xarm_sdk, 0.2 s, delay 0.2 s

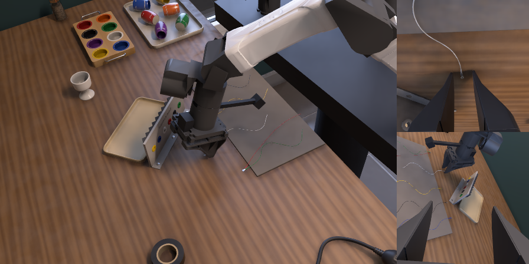R 217 -233 1013, 71 64 -31, 66 -45 60, 75. L 456 13 815, 34 -2 -94, 1 100 -1, 24. Camera 713 549 1547, -27 -61 -75, -86 50 -10
right.set_servo_cartesian([216.5, -233.4, 1013.0, 117.2, -47.5, 111.2])
right.set_gripper_position(850)
left.set_servo_cartesian([455.5, 12.7, 814.5, -179.2, 19.9, 179.6])
left.set_gripper_position(276)

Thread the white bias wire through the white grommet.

right.set_servo_cartesian([216.6, -233.5, 1013.0, 117.2, -47.5, 111.2])
left.set_servo_cartesian([455.8, 12.7, 814.2, -179.0, 20.1, 181.7])
left.set_gripper_position(274)
